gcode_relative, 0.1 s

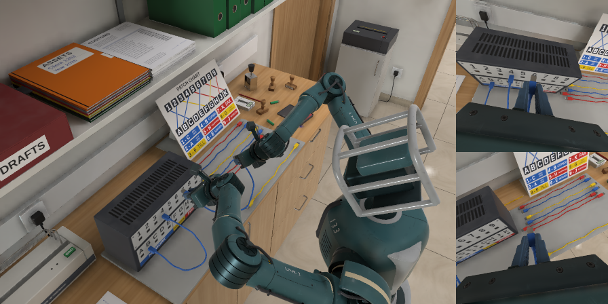R 479 -172 248, 60 -29 -75, -43 -91 1, 14. L 563 37 250, 74 -18 -64, -24 -97 -1, 14. Base. Camera 119 741 1150, 30 -69 -66, -92 -40 0

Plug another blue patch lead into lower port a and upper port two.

T1 G91 G1 X0.0 Y0.0 Z0.0 A0.0 B0.0 C0.0 S0.0
T2 G91 G1 X0.0 Y0.0 Z0.0 A0.0 B0.0 C0.0 S0.0
M100 (base) -1.3 14.4 1.6
